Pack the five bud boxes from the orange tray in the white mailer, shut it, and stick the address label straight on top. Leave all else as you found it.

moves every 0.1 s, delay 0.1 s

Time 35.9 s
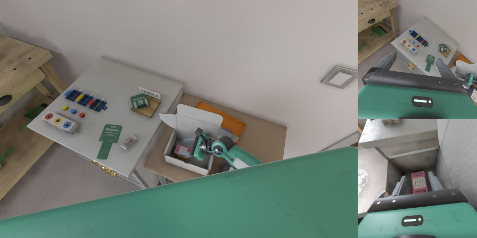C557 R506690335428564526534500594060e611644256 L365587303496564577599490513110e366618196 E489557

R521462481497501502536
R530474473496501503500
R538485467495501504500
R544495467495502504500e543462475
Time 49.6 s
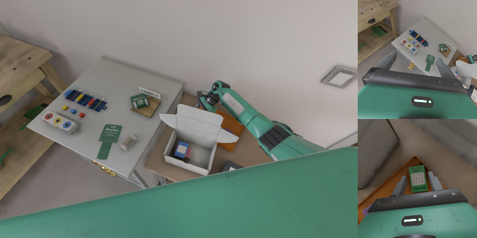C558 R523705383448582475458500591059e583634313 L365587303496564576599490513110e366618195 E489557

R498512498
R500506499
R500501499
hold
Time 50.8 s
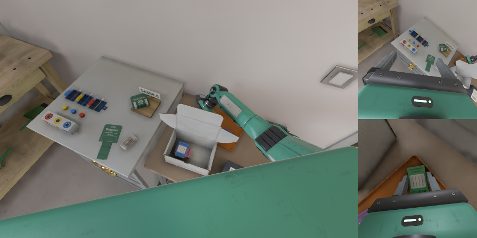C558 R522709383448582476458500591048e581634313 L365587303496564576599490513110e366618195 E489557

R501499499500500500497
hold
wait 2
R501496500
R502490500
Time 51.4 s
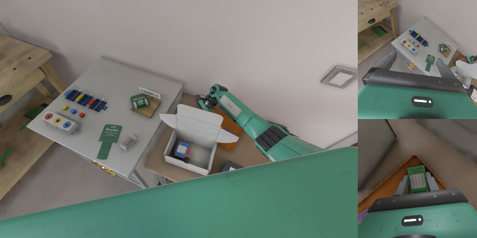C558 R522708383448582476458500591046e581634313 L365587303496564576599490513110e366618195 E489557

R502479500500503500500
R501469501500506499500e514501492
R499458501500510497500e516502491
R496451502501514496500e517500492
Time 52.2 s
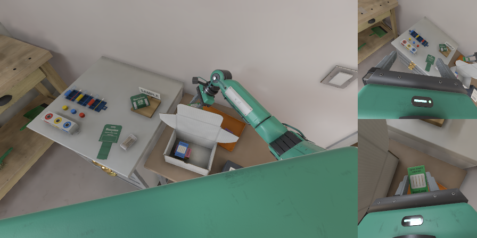C557 R516675384451587494489501599046e592634308 L365587303496564577599490513110e366618195 E489557

R473455493501513497500e491500505
R470457491501513497500e486500507
R467461488501513498500e481502507
R466464486501512499500e478502507
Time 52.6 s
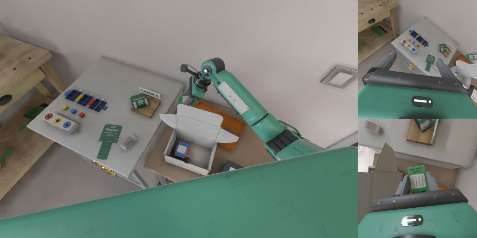C558 R503657380455589505509498600046e587634310 L365587303496564576599490513110e366618195 E489557

R465468482501510499500e476503505
R464471477501510499500e474504504
R465476471501509500500e475506500
R469481466501508500500e477508495
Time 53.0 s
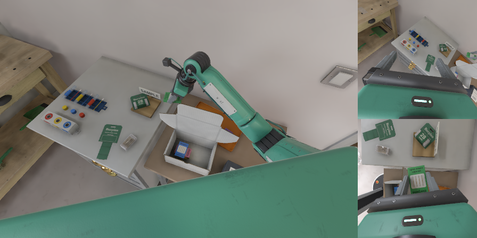C558 R488645371457589514524497597046e577636311 L365587303496564576599490513110e366618195 E489557

R477488459501507501500e485510489
R486495455501507501500e503507490
R500505453501506501500e517508484
R513512456501505502500e524512473
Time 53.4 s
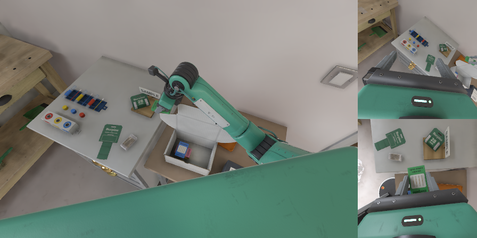C557 R482642353458589520534495594046e577640306 L366587303496564576599490513110e366618195 E489557

R524520460500503503500e532514463
R531524468500502503500
R535529476500502503500
R535533482500501504500
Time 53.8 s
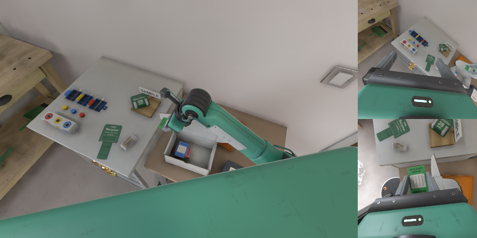C557 R493653339456587522538496592046e593644290 L365587303496564577599490513110e366618196 E489557

R531538487500499504500
R525543492500498504500
R517545496500498504500
R511544498500498505500
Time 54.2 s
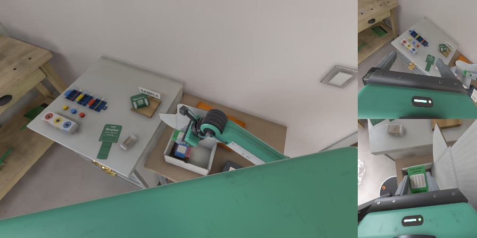C557 R503671335450584521536498593046e608642276 L365587303496564577599490513110e365618196 E489557

R506534499500498504500
R503522500500498502500
R501510500
R501503499
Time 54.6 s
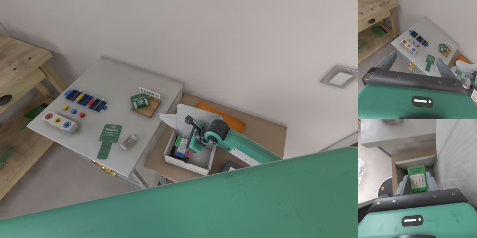C557 R505681335446582519534500594046e611641272 L365587303496564576599490513110e365617196 E489557

hold
R501499499
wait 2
R500499500
hold
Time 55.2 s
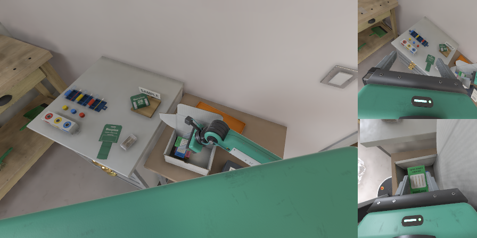C557 R505681335446582519534500594046e610641273 L365587303496564576599490513110e365618196 E489557

hold
R501499499
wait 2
R500513500
R499527500500500501500e493505493
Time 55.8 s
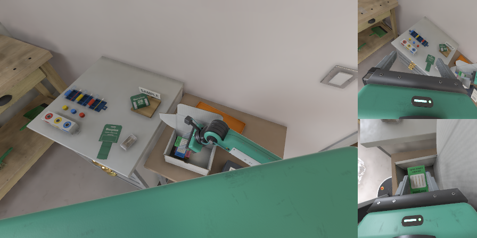C557 R504683336446582520534500594046e610642272 L365587303496564576599490513110e365618196 E489557

R498534500e491507492
R498533500
R499526500
R500517499500500500513
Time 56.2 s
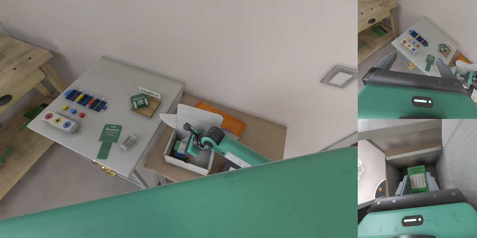C557 R503697336446582519534500594046e607644270 L365587303496564576599490513110e365617196 E489557

R500507499
hold
hold
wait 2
R502492499
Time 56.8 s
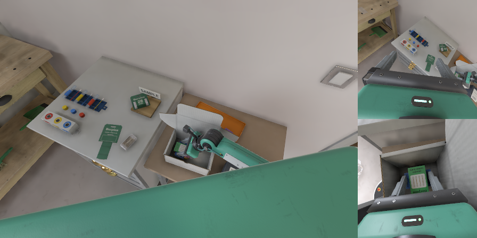C557 R503699336446582519534500594059e606644270 L365587303496564576599490513110e365617196 E489557

R503482498
R507471495499500500500
R511463491498501500531
R519465483497502501500
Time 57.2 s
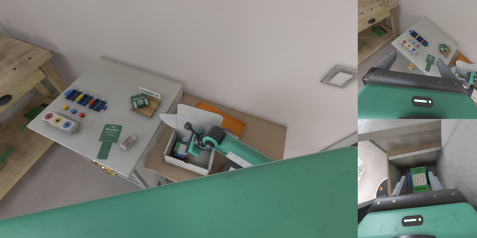C557 R505688334446582518534501594063e610642270 L365587303496564576599490513110e366617196 E489557

R527472475496502501532
R535482470495503501500
R541490469496504502500
R545495472496504502500
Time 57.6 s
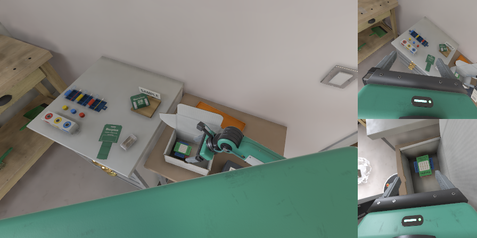C557 R519679323445582516538508592095e625633261 L365587303496564577599490513110e365618196 E489557

R548498475497504502500
R549501481498504502500
R551503486499504502500
R552504493500505502500
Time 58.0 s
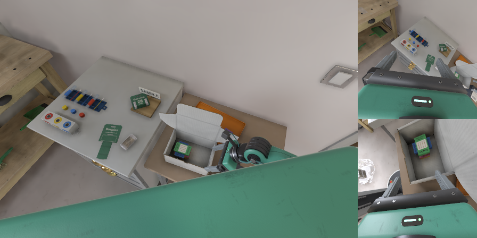C557 R539679315444581516543512589095e643613253 L365587303496564577599490513110e365617196 E489557

R552506499501505502500
R551508507502505503500
R548509515503505503500
R542511524504505503500
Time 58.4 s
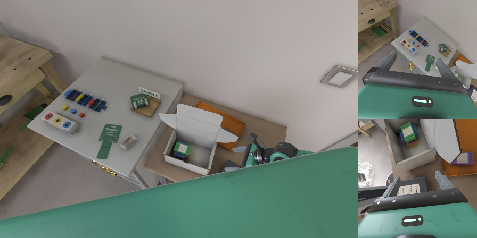C557 R560682318442578523549512586095e654591256 L365587303496564577599490513110e365617196 E489557

R537512532505506504500
R529513540506506504500
R520514545507506504500
R507515547508506505500
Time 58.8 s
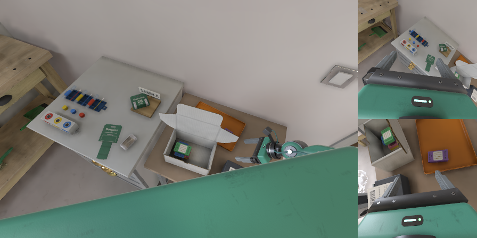C557 R573688334440572534556508583095e654591260 L365587303496564576599490513110e365617196 E489557

R497515547509507505500
R487516544510507505500
R482517539510506505500
R483514527508505505500
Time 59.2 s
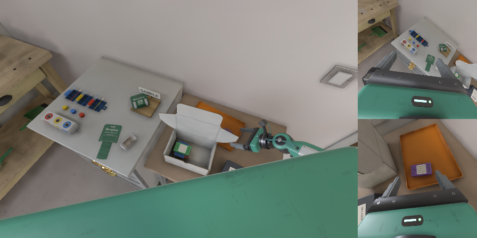C557 R569695353438562548563502578095e642614257 L365587303496564576599491513110e365617196 E489557

R487509516505504503500
R493504506
hold
hold
